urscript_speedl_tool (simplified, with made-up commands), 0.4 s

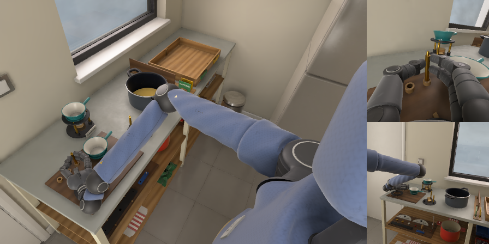R -430 885 587, -54 8 83, 84 0 55, 5, tips 0 -15 176, 15 12 178, -15 13 177. Base. Camera 1825, 6 72 69, 100 -8 0

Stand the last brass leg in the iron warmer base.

speedl(in_tool([0.036, -0.002, -0.001, 0.00, 0.00, 0.00]), a=5)
rq_move(255)
set_thumb([0.000, 0.000, 0.000])
set_index([0.000, -0.003, -0.001])
set_middle([0.000, 0.000, 0.000])
set_base([0.000, 0.000, 0.000])
